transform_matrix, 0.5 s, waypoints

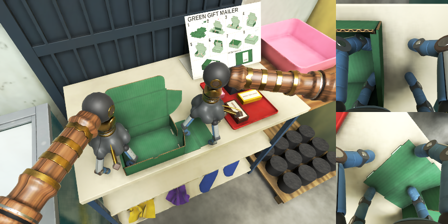R 683 -213 839, 1 2 -100, 17 99 2, 103, tips 0 -57 178, 69 0 178, 0 65 178, -68 0 179. L 747 147 843, 1 5 -100, -59 81 4, 89, tips 0 55 179, 55 -1 179, 0 -54 179, -55 0 179. Base. Camera 362 152 1530, 53 -32 -78, -53 -85 0
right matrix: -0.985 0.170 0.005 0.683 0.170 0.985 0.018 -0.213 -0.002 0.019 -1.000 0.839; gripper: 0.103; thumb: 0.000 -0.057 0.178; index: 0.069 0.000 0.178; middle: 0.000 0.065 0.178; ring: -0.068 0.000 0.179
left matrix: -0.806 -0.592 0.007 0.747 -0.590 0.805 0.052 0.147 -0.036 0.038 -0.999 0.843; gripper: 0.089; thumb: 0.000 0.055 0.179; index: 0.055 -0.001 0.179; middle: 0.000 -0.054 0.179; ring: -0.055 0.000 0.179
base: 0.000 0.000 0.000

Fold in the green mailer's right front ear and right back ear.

right matrix: -0.985 0.170 -0.012 0.683 0.170 0.985 -0.028 -0.213 0.008 -0.030 -1.000 0.851; gripper: 0.097; index: 0.055 0.000 0.177; middle: 0.000 0.059 0.178; ring: -0.055 0.000 0.178
left matrix: -0.807 -0.590 0.015 0.746 -0.587 0.805 0.086 0.147 -0.063 0.060 -0.996 0.830; gripper: 0.101; index: 0.063 0.005 0.182; middle: -0.002 -0.066 0.182
